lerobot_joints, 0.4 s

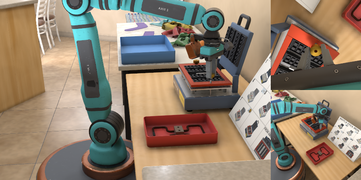R joints -9 -12 116 0 76 -152, 519 72 163, 0 0 -100, -32 -95 0, 27. Camera 764 -1367 639, -35 87 -35, 93 36 -3
{"j1.pos": -8.9, "j2.pos": -12.3, "j3.pos": 115.7, "j4.pos": 0.1, "j5.pos": 76.5, "j6.pos": -152.3, "grip.pos": 24}

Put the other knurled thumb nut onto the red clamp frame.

{"j1.pos": -8.8, "j2.pos": -12.2, "j3.pos": 116.0, "j4.pos": 0.0, "j5.pos": 75.8, "j6.pos": -152.4, "grip.pos": 0}
